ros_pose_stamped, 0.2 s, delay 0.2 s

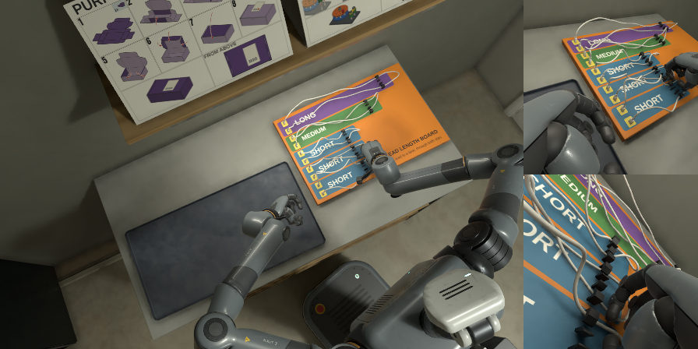R 469 -348 26, -9 -18 -98, 92 -39 -2, 5, tips 17 31 107, 25 61 109, 6 44 75, -13 41 67. L 456 5 166, -59 -42 -69, -79 48 38, 10, tips 17 -28 108, 26 -65 109, 6 -44 75, -13 -40 66. Base. Camera 286 218 1508, 25 -14 -96, -63 -77 -5
right_pose: {position: {x: 0.4690, y: -0.3482, z: 0.0263}, orientation: {x: 0.829, y: 0.549, z: -0.089, w: 0.049}}
right_gripper: {position: 0.0049}
right_thumb: {thumb_x: 0.0167, thumb_y: 0.0309, thumb_z: 0.1074}
right_index: {index_x: 0.0252, index_y: 0.0610, index_z: 0.1092}
right_middle: {middle_x: 0.0056, middle_y: 0.0438, middle_z: 0.0747}
right_ring: {ring_x: -0.0131, ring_y: 0.0405, ring_z: 0.0667}
left_pose: {position: {x: 0.4564, y: 0.0051, z: 0.1655}, orientation: {x: 0.508, y: -0.766, z: 0.014, w: 0.394}}
left_gripper: {position: 0.0098}
left_thumb: {thumb_x: 0.0172, thumb_y: -0.0281, thumb_z: 0.1079}
left_index: {index_x: 0.0256, index_y: -0.0649, index_z: 0.1093}
left_middle: {middle_x: 0.0056, middle_y: -0.0440, middle_z: 0.0751}
left_ring: {ring_x: -0.0131, ring_y: -0.0398, ring_z: 0.0662}
base: {forward: 0.0000, left: 0.0000, turn_left: 0.000}

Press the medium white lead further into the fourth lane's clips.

right_pose: {position: {x: 0.4650, y: -0.3548, z: 0.0617}, orientation: {x: 0.832, y: 0.548, z: -0.075, w: 0.042}}
right_gripper: {position: 0.0174}
right_thumb: {thumb_x: 0.0177, thumb_y: 0.0229, thumb_z: 0.1084}
right_index: {index_x: 0.0262, index_y: 0.0700, index_z: 0.1093}
right_middle: {middle_x: 0.0056, middle_y: 0.0437, middle_z: 0.0745}
right_ring: {ring_x: -0.0133, ring_y: 0.0405, ring_z: 0.0668}
left_pose: {position: {x: 0.4565, y: 0.0052, z: 0.1655}, orientation: {x: 0.508, y: -0.766, z: 0.014, w: 0.394}}
left_gripper: {position: 0.0097}
left_thumb: {thumb_x: 0.0172, thumb_y: -0.0280, thumb_z: 0.1079}
left_index: {index_x: 0.0253, index_y: -0.0650, index_z: 0.1092}
left_middle: {middle_x: 0.0056, middle_y: -0.0440, middle_z: 0.0752}
left_ring: {ring_x: -0.0133, ring_y: -0.0398, ring_z: 0.0663}
